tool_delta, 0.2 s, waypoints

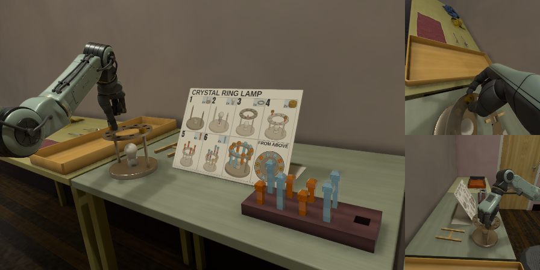R -333 236 985, 0 100 0, -13 0 99, 5, tips 10 38 148, 30 71 150, 8 54 84, -14 50 75. Base. Camera 397, -3 29 96, 100 9 0

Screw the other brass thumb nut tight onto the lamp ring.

R500499499500500500495t512508497i492493497m500500499r500500500 B500500500
